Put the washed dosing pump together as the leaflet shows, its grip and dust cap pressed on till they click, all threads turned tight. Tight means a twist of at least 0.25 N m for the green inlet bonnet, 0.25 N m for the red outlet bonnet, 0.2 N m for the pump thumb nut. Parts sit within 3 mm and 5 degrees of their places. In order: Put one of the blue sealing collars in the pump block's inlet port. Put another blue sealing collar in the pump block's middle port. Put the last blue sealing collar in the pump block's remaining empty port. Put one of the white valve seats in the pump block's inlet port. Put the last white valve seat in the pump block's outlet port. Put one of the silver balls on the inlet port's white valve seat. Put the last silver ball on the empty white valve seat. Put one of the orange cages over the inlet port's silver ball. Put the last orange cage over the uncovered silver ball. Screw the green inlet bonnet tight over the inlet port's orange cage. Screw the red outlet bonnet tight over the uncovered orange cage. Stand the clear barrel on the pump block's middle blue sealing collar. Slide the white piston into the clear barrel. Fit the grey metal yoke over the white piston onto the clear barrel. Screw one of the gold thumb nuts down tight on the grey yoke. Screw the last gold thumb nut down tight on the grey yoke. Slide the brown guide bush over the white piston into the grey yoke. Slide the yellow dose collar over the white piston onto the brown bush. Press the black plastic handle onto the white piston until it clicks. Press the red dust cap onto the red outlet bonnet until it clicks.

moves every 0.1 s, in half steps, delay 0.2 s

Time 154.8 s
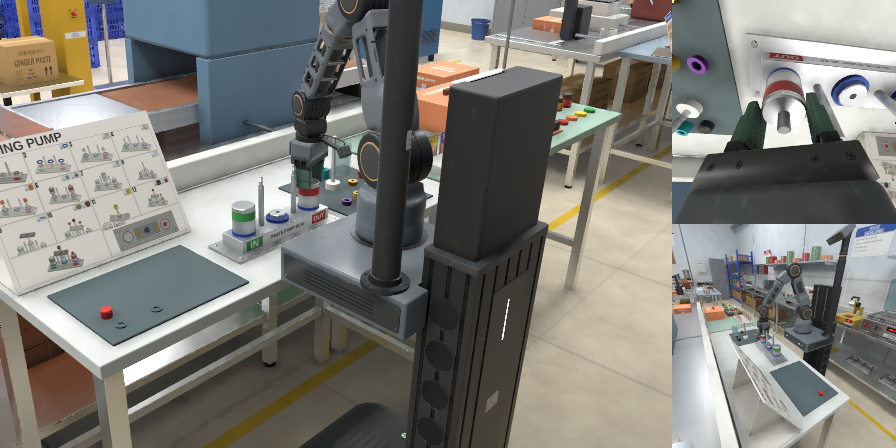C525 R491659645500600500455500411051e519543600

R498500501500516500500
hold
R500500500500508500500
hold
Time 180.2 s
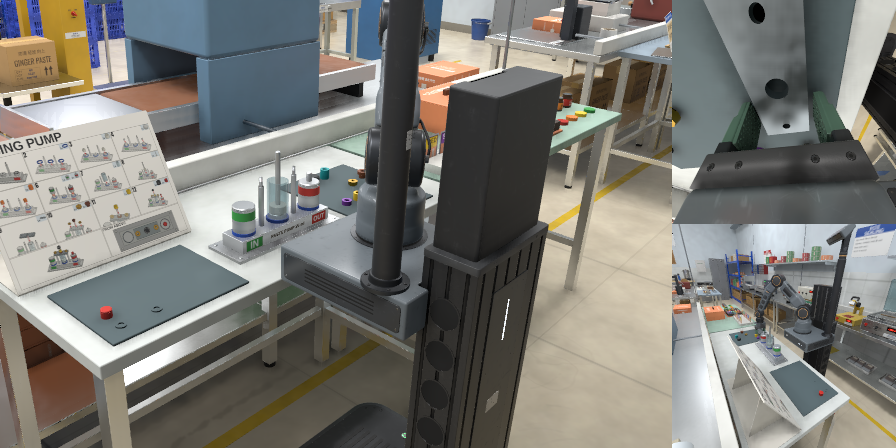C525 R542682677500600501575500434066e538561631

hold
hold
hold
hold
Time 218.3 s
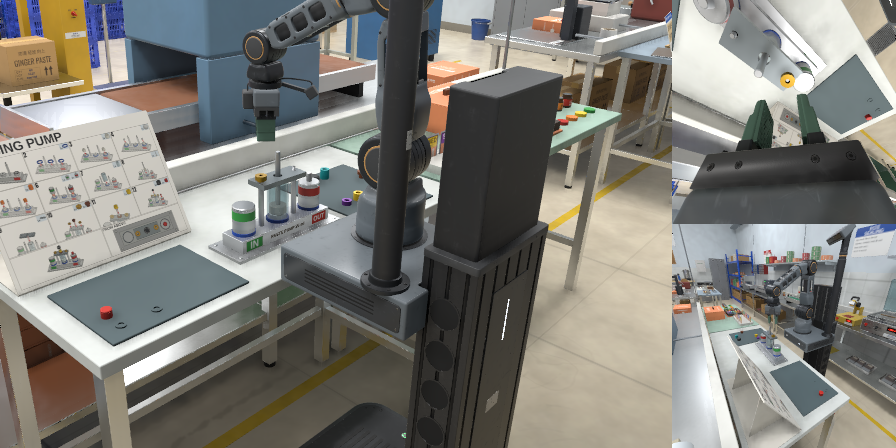C525 R470619619499600500525501403032e535537574

R575500547500434500500
R579504549502432499500
R581508548502434499500
R578528547502434499500
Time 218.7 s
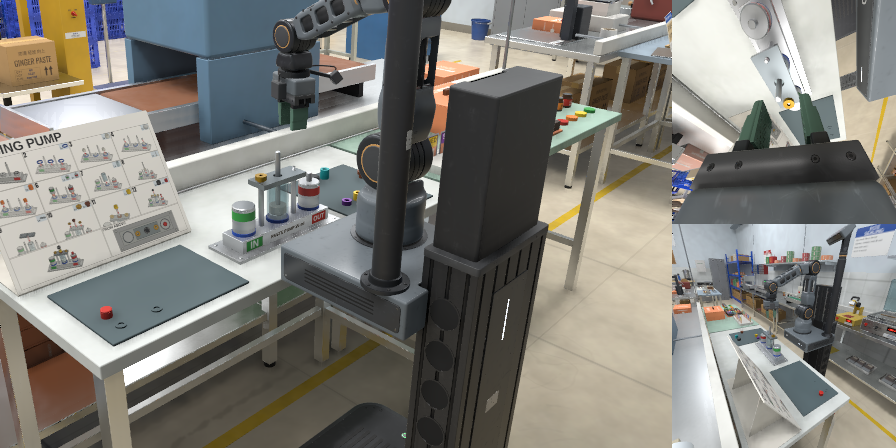C525 R486618629499600500567501426037e539538569

R576554549502434499500
R579582549500434497500
R578598547500436497500
R579608546502434499500
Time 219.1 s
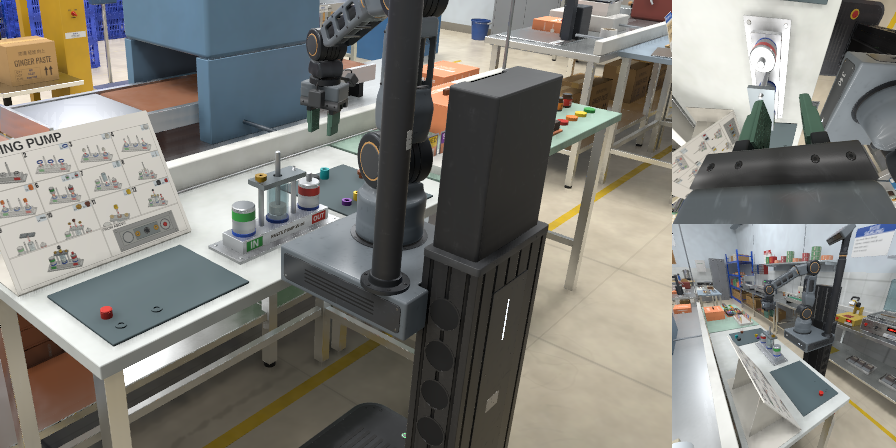C525 R503628639499600500594501466037e536537572

R581610548502432499500
R581610548502432499500
R575608547502432499500
R567604541502440499500
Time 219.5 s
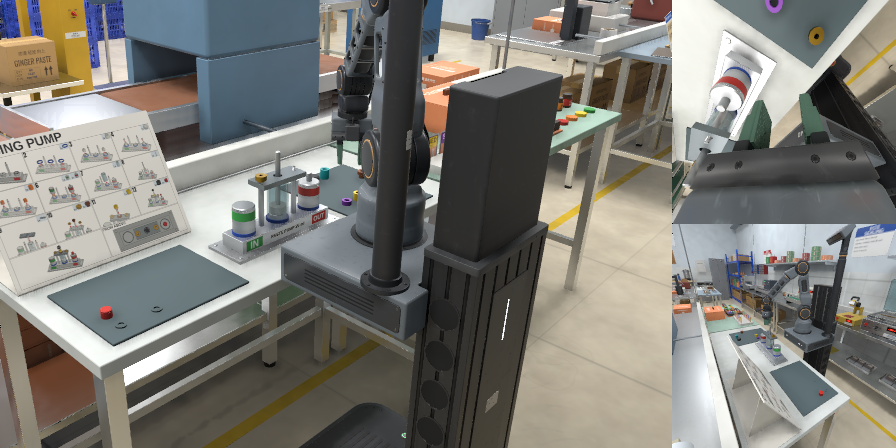C525 R522654651499600499598501520037e531539593

R554596531502452499500
R531572519502470499500
R514546507502486499500
R504522502
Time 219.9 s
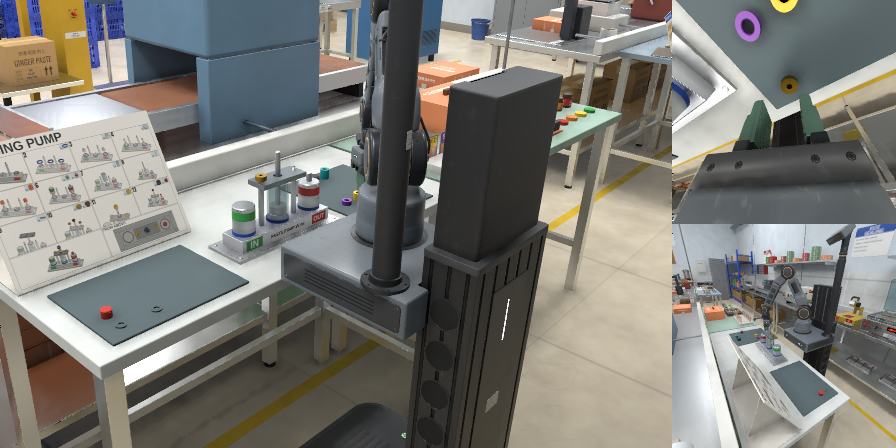C525 R531670656499600499588501548037e533548613

hold
hold
hold
hold
R500508500
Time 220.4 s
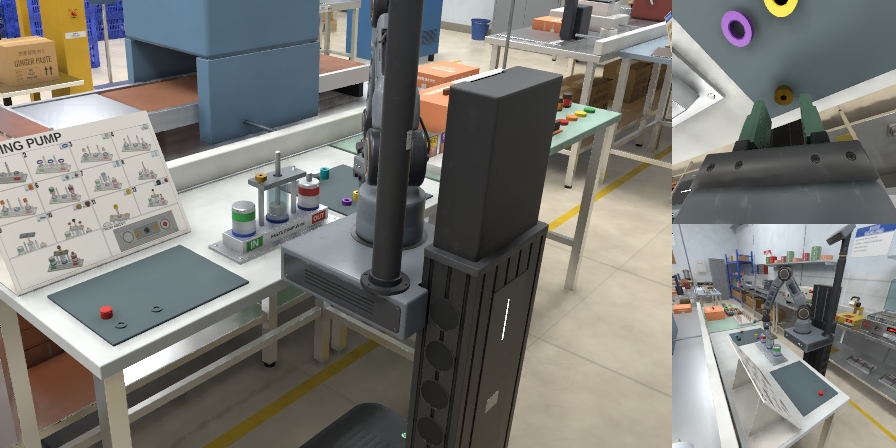C525 R531673657500600500587500549037e533549616

R500518500
R500530500
R500538500
R500534500
R500522500
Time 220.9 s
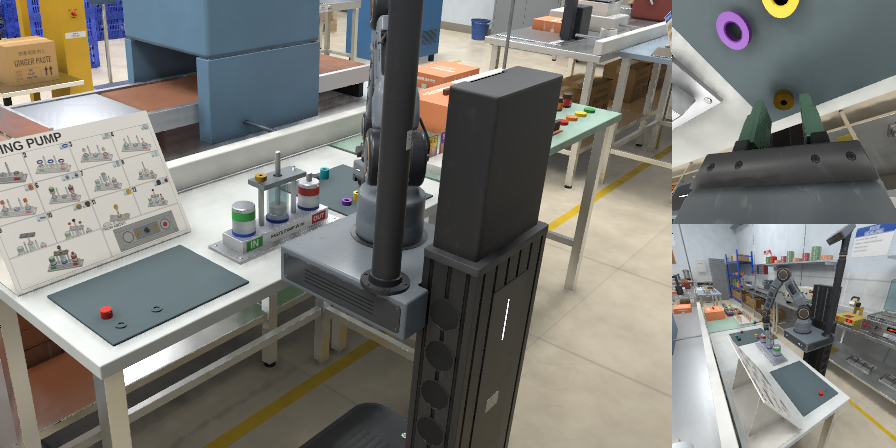C525 R531678657500600500587500549037e533553621

R500510500
R500504500
hold
R500500500500498500476
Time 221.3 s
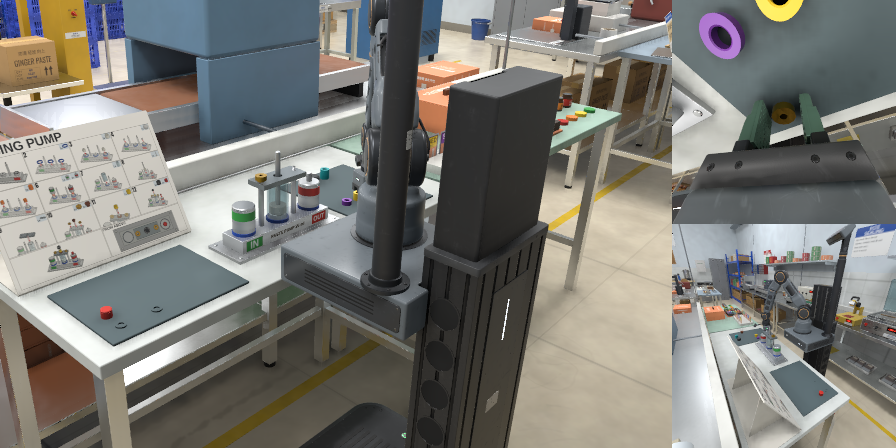C525 R531682657500600500587500549037e532555624

hold
R500500500500500500500
hold
hold
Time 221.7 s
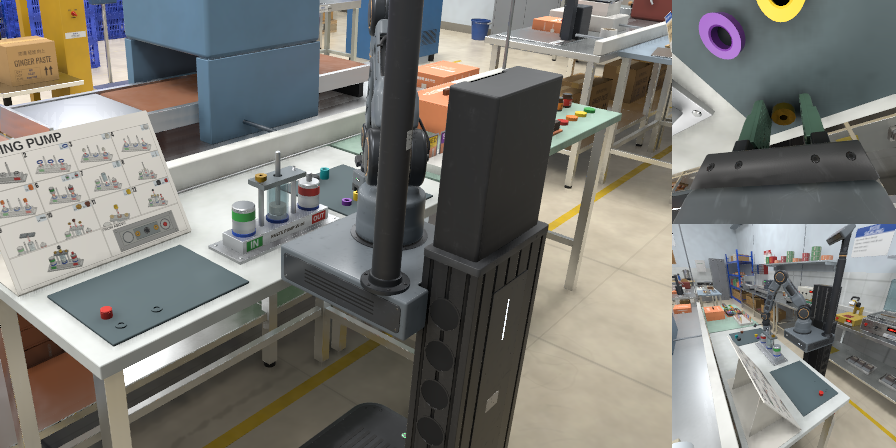C525 R531682657500600500587500550037e532555624

hold
hold
hold
R499482498
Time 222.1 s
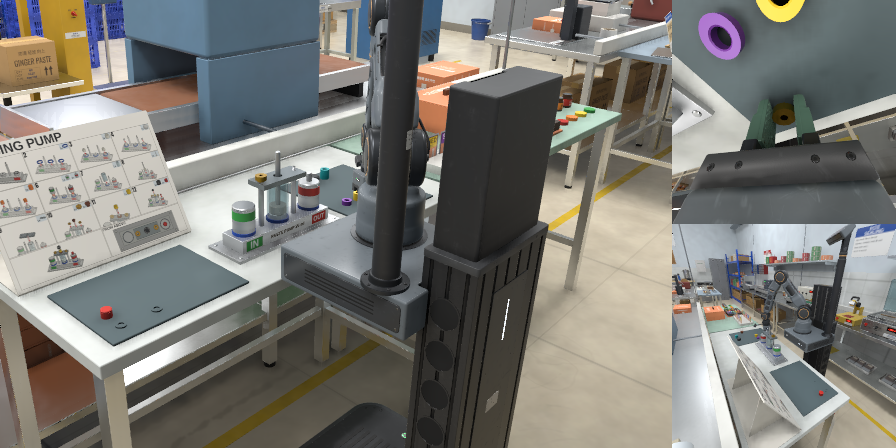C525 R531682657500600500587500550025e532555624

R499460498500496500500
R491430495500482500500
R481406492500466500500
R471392487500450500500
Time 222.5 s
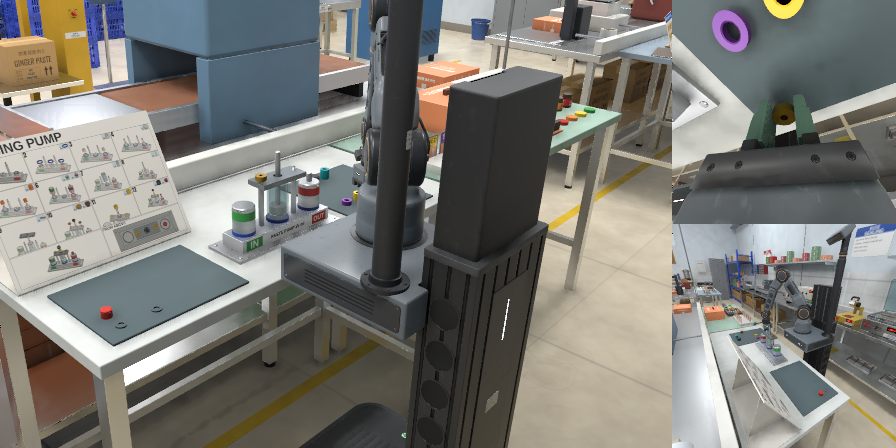C525 R531674656500600500584500555025e532549616

R465392482500436500500
R460390483500428500500
R458390483498426501500
R459396485497428500500
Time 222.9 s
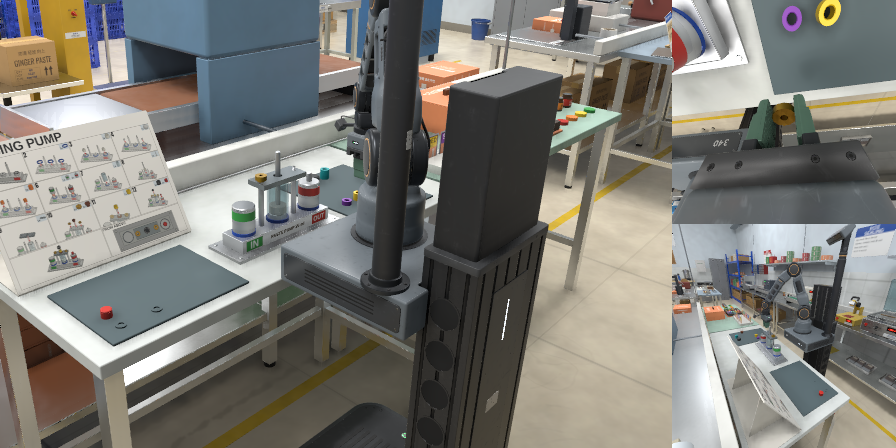C525 R523650653500600501552499585025e532540594

R460406483499426498500
R459434482500426500500
R459464482498426501500
R459486485498426501500
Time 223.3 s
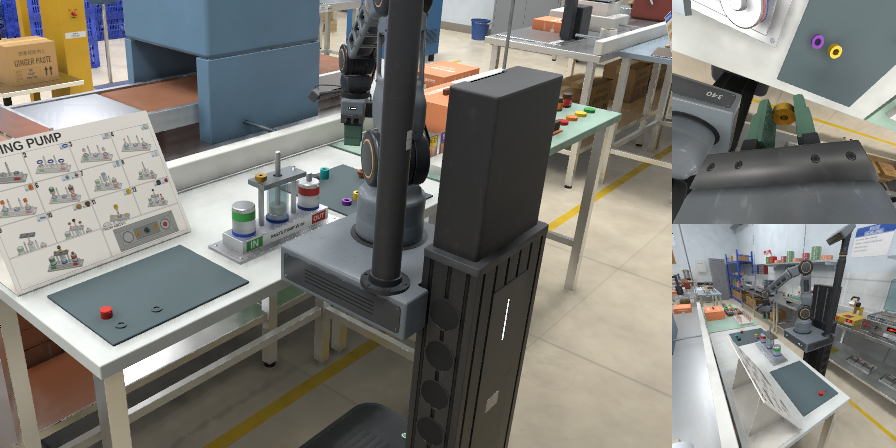C525 R514630648500600501493499600025e534537578

R459496485500424500500
R459500482500426500500
R459500482500426500500
R460500483500426500500
